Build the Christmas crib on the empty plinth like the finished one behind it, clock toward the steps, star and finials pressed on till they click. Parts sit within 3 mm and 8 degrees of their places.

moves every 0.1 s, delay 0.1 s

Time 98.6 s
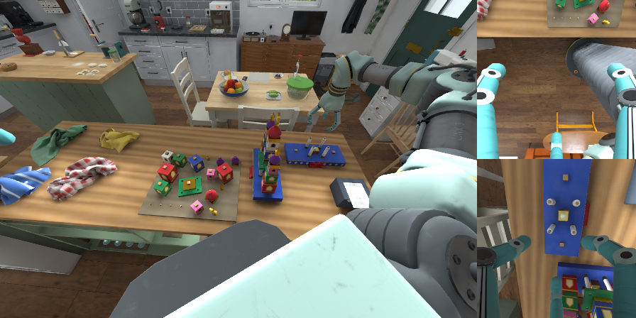C549 R590608397506599511450513414078t500453647i540524647m459524647e608542323 L403536278500600500590500545142t500582647i571459647m429459647e372506222 E474549

R458451484497487499500
R459451484498487499500
R459452484498487499500
R458454483498487499500
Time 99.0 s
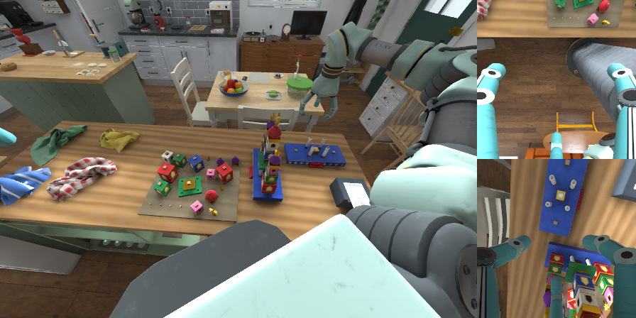C549 R574591391506599509465511407079t500452647i541524647m459524647e605534324 L403536278500600500590500545142t500582647i571459647m429459647e372506221 E474549

R456455483497488500500
R453459482497488500500
R450464481498487499500
R446471480498487499500
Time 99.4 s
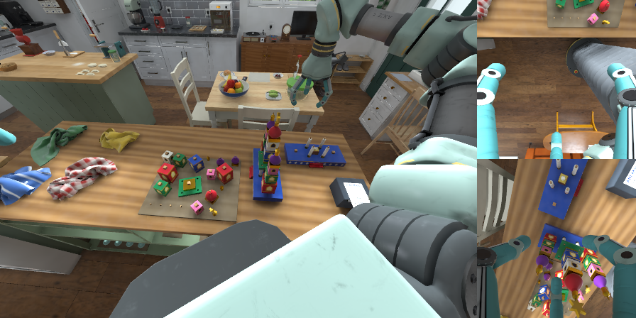C549 R558575386505600507481508402079t500452647i541524647m459524647e599525326 L403536278500600500590500545142t500582647i571459647m429459647e372506221 E474549

R444477479498487499500
R442484478498487499500
R441492477499487499500e463484513
R441501477498487499500
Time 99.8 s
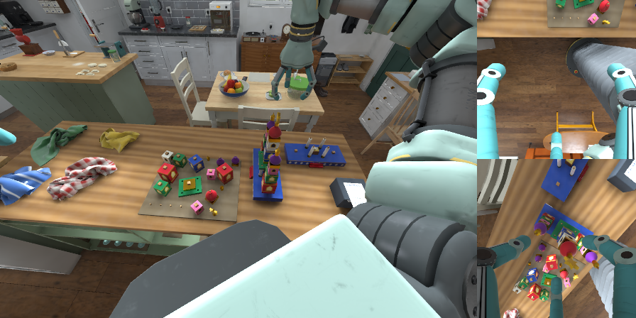C549 R541566379506600506496506400079t500452647i541524647m459524647e588517329 L403536278500600500590500545142t500582647i571459647m429459647e372506221 E474549

R442508478498488499500
R446519479498488499500
R450529481499487499500
R457539483499487499500
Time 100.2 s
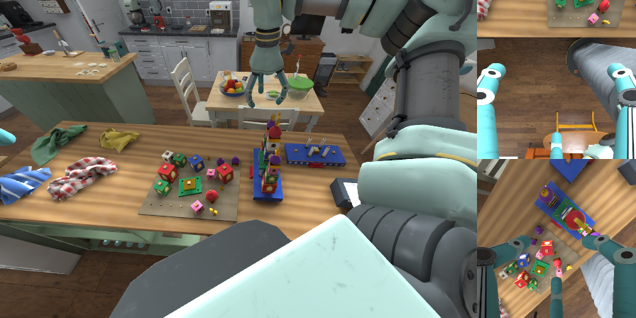C549 R516569370508600505514504401079t500452647i541524647m459524647e575514334 L403536278500600500590500545142t500582647i571459647m429459647e372506221 E474549

R463546485499487499500
R470552488499487499500
R475555490499487499500
R478557490499487499500
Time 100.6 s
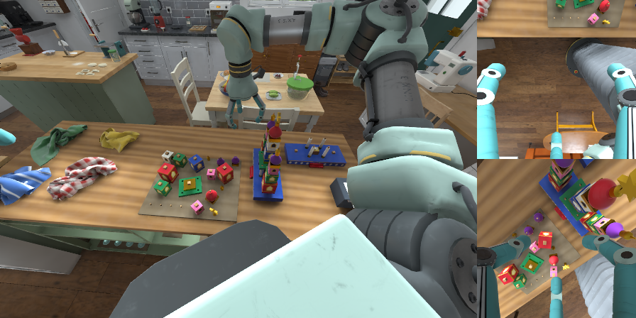C549 R503583365509599505529502404079t500452647i541524647m459524647e564521341 L403536278500600500590500545142t500582647i571459647m429459647e372506221 E474549

R479558491499488499500
R480558491499487498500
R480557491499487498500
R481556491500487498500
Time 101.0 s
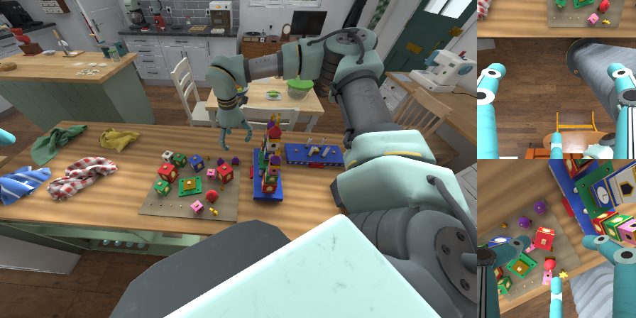C549 R493607361510599505546500411079t500452647i541524647m459524647e555533346 L403536278500600500590500545142t500582647i571459647m429459647e372506221 E474549

R482553492500488499500
R484547493500488499500
R487540494500489499500
R491531495
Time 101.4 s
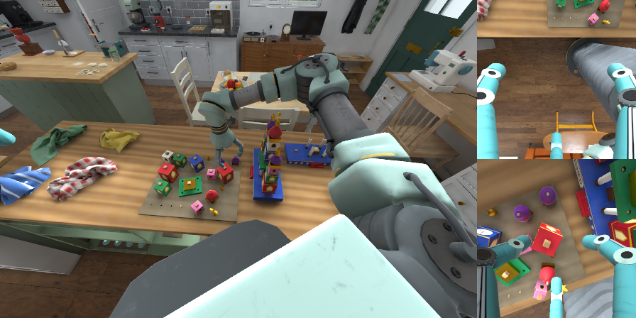C549 R486628359512599506560497420079t500452647i541524647m459524647e545545348 L403536278500600500590500545142t500582647i571459647m429459647e372506221 E474549

R495523496500497500500
R498513498
R500505499
hold
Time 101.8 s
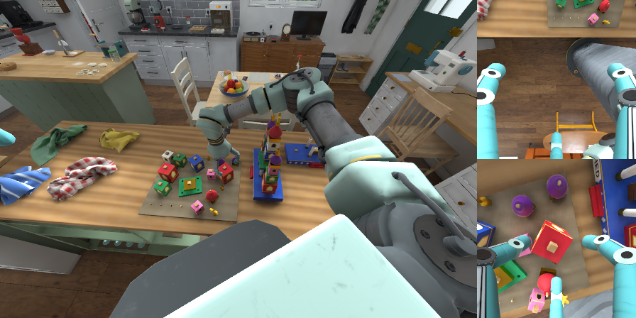C549 R483638357513599507565497424079t500452647i541524647m459524647e541551348 L403536278500600500590500545142t500582647i571459647m429459647e372506221 E474549

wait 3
R502499500
R503499500
hold
hold
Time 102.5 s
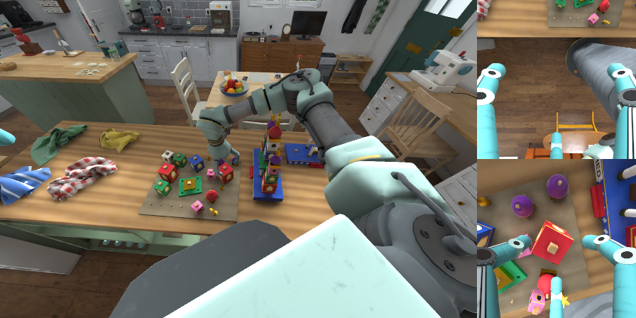C549 R483638358512599507565497424079t500452647i541524647m459524647e541552348 L403536278500600500590500545142t500582647i571459647m429459647e372506221 E474549

hold
R501509499
R500519499
R500525499
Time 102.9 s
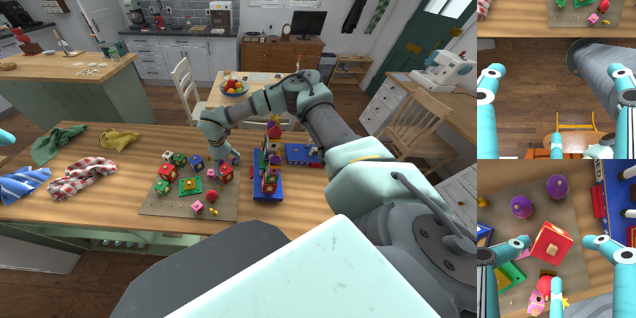C549 R484639358512599507565497424079t500452647i541524647m459524647e541552348 L403536278500600500590500545142t500582647i571459647m429459647e372506221 E474549

R500524499
R501519500501500501500
R501515499
R501508499
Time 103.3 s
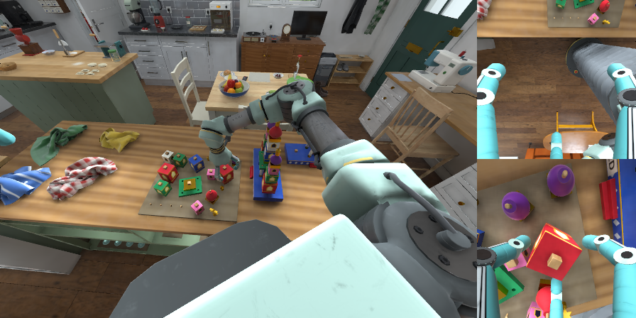C549 R483649358512599507565498424079t500452647i541524647m459524647e539558348 L403536278500600500590500545142t500582647i571459647m429459647e372506221 E474549

hold
hold
hold
Rt500510500i488493500m512493500
Ri490494501m510494501
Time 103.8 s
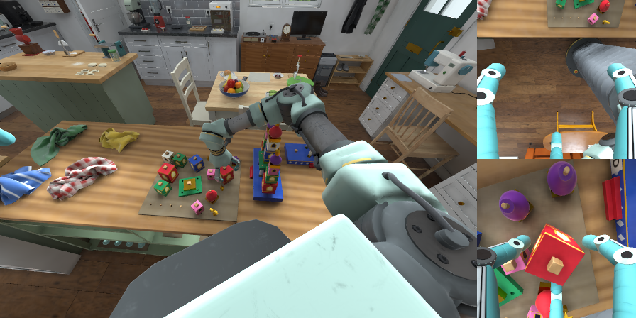C549 R483651358512599507565498424079t500452647i541524647m459524647e539560348 L403536278500600500590500545142t500582647i571459647m429459647e372506221 E474549

Ri490494501m510494501
Ri490494501m510495501
Rt500503500i489495500m510495501
Rt500505499i487495499m511495500
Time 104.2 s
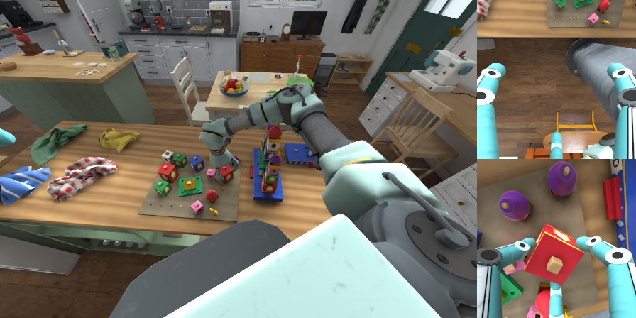C549 R483650358512599507565498424062t500460647i534518649m466519649e539560348 L403536278500600500590500545142t500582647i571459647m429459647e372506221 E474549

Rt500507499m513496499
Rt500509499
Rt500510498
Rt500510498
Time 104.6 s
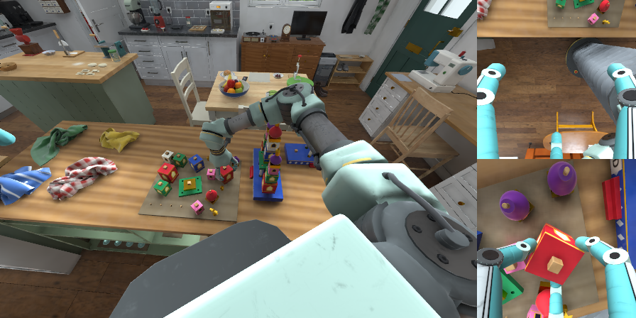C549 R483650358512599507565498424061t500462647i534519650m466519650e539560348 L403536278500600500590500545142t500582647i571459647m429459647e372506221 E474549

hold
hold
R502485499500499500500
R503469499
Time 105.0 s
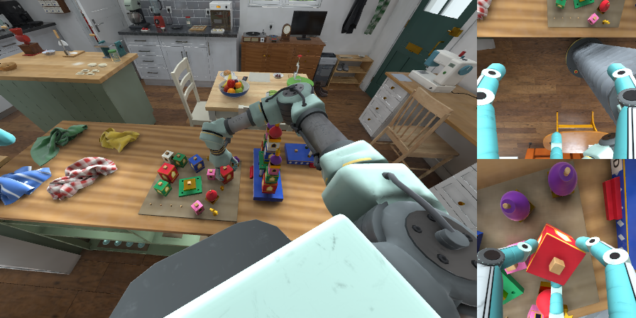C549 R483650358512599507565498424060t500464647i534519650m466520650e539560348 L403536278500600500590500545142t500582647i571459647m429459647e372506221 E474549

R504451500500497500500
R505443499500495500500
R507438501500494500500
R510437501500495500500
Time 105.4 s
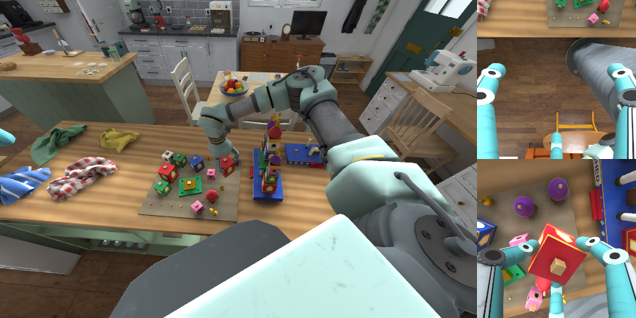C549 R484636358511599508568498426059t500466647i534519650m466519650e543550348 L403536278500600500590500545142t500582647i571459647m429459647e372506221 E474549

R513438502500495500500
R516438503500494499500
R518439503500494499500
R520440504500495500500
